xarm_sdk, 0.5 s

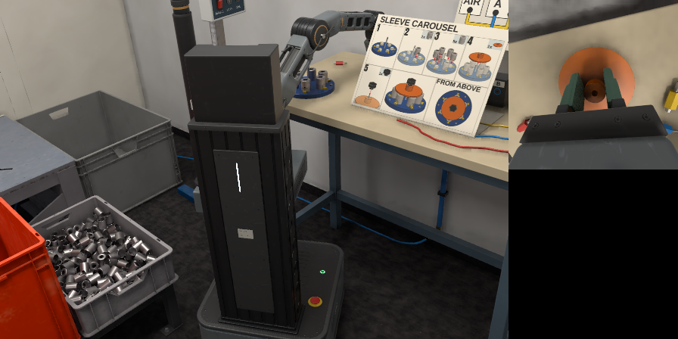R 619 -327 876, 37 -21 -91, -50 -86 0, 32. Base. Camera -1342 -443 1543, 82 29 -50, 28 -96 -9
arm.set_servo_cartesian([618.9, -326.8, 875.9, -179.8, -25.1, -30.4])
arm.set_gripper_position(286)
base.move(0.0, 0.0, 0.0)

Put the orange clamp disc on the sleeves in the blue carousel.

arm.set_servo_cartesian([618.2, -325.8, 901.4, -179.8, -25.1, -30.4])
arm.set_gripper_position(0)
